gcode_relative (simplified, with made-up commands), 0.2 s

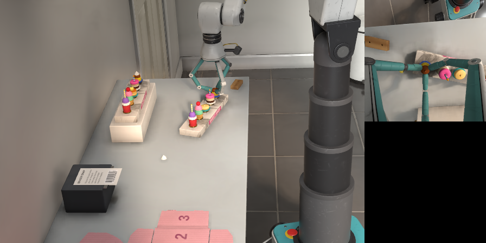R 266 -356 23, 0 0 -100, 76 65 0, 17, tips 0 -15 166, 13 8 167, -13 8 167. Base. Camera 589 1445 964, -10 -87 -49, -99 15 -8

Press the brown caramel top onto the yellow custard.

G91 G1 X0.3 Y-0.3 Z3.0 A0.0 B0.0 C0.0 S1.7
M100 (thumb) 0.0 -3.1 0.8
M100 (index) 3.8 2.0 1.7
M100 (middle) -4.2 2.2 2.3
